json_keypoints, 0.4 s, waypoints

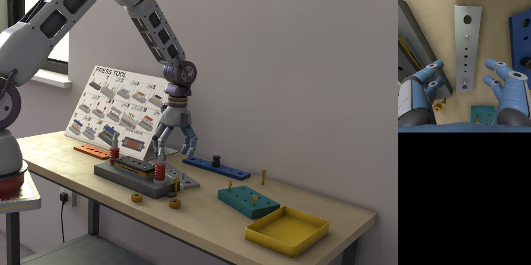R 821 107 875, -1 -1 -100, 99 12 -1, 77, tips 18 -47 147, 18 46 147, -18 46 147, -18 -47 146. Camera 214 -1160 1308, 46 85 -25, 89 -46 8
{"arm": {"points": [821.7, 108.1, 995.1, 772.2, 101.2, 875.6, 868.9, 113.3, 874.6], "thumb": [18.3, -47.0, 146.6], "index": [18.4, 46.5, 146.6], "middle": [-18.4, 46.5, 146.8], "ring": [-18.4, -46.9, 146.5]}}

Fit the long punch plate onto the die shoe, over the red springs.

{"arm": {"points": [823.5, 110.9, 961.0, 774.8, 106.9, 841.0, 872.3, 114.8, 841.0], "thumb": [18.0, -46.6, 146.2], "index": [18.4, 47.4, 146.3], "middle": [-18.4, 45.7, 146.7], "ring": [-18.4, -47.0, 146.4]}}
